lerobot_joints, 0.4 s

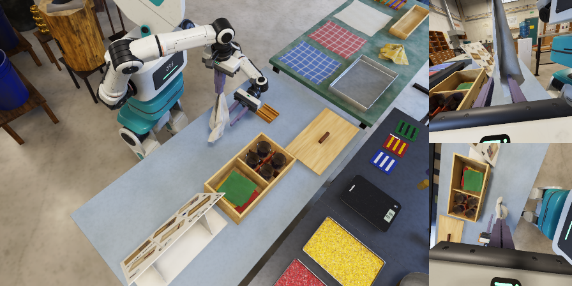R joints 152 4 -123 75 -26 91 146, 398 -16 409, 1 1 -100, -100 7 -1, 1. L joints 37 43 -43 93 132 -68 -80, 424 45 167, -16 -97 -17, -99 16 1, 38. Torso joints 369. Base. Camera 757 -686 1211, -26 48 -84, 85 53 4
{"right_j1.pos": 151.8, "right_j2.pos": 4.4, "right_j3.pos": -123.0, "right_j4.pos": 75.5, "right_j5.pos": -25.7, "right_j6.pos": 91.1, "right_j7.pos": 146.2, "right_grip.pos": 1, "left_j1.pos": 37.2, "left_j2.pos": 43.3, "left_j3.pos": -43.4, "left_j4.pos": 93.2, "left_j5.pos": 131.7, "left_j6.pos": -68.1, "left_j7.pos": -79.5, "left_grip.pos": 30, "t1.pos": 368.6, "forward.pos": 0.0, "left.pos": 0.0, "turn_left.pos": 0.0}

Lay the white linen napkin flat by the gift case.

{"right_j1.pos": 151.8, "right_j2.pos": 4.4, "right_j3.pos": -123.1, "right_j4.pos": 75.5, "right_j5.pos": -25.7, "right_j6.pos": 91.1, "right_j7.pos": 146.2, "right_grip.pos": 0, "left_j1.pos": 37.4, "left_j2.pos": 43.4, "left_j3.pos": -43.5, "left_j4.pos": 93.3, "left_j5.pos": 131.7, "left_j6.pos": -68.1, "left_j7.pos": -79.3, "left_grip.pos": 17, "t1.pos": 368.6, "forward.pos": 0.0, "left.pos": 0.1, "turn_left.pos": 0.0}
